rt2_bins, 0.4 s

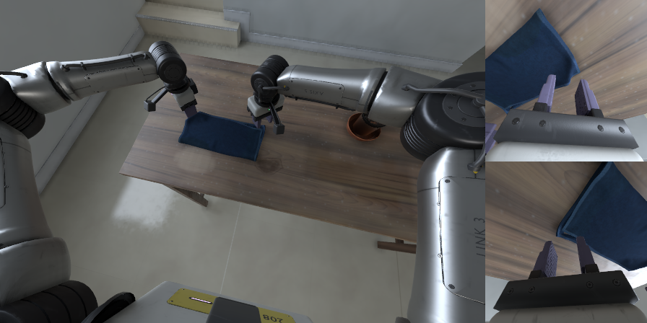R 563 15 81, 0 0 -100, -63 77 0, 36. L 558 274 81, 1 0 -100, 72 70 1, 36. Base. Camera 215 11 569, 35 7 -93, 20 -98 0

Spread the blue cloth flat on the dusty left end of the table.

0 126 131 122 128 128 131 158 128 128 128 128 128 128 157 128 128 128
